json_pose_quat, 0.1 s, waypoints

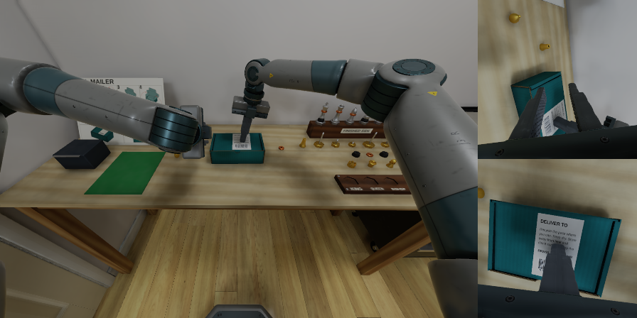R 706 -17 83, 6 18 -98, 1 -98 -18, 0. L 612 118 161, 84 1 -55, 55 1 84, 39. Base. Head 0 40. Camera 141 0 451, 76 0 -65, 0 -100 0
{"right": {"position": [0.706, -0.017, 0.083], "rotation": [0.088, -0.996, -0.004, -0.028], "gripper": 0.000}, "left": {"position": [0.612, 0.118, 0.161], "rotation": [0.335, 0.618, 0.626, 0.338], "gripper": 0.039}, "base": [0.000, 0.000, 0.000], "head": [-0.001, 0.701]}

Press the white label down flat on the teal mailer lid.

{"right": {"position": [0.671, -0.017, 0.088], "rotation": [0.092, -0.996, -0.004, -0.022]}, "left": {"position": [0.609, 0.156, 0.174], "rotation": [0.332, 0.619, 0.626, 0.339]}, "head": [-0.015, 0.698]}
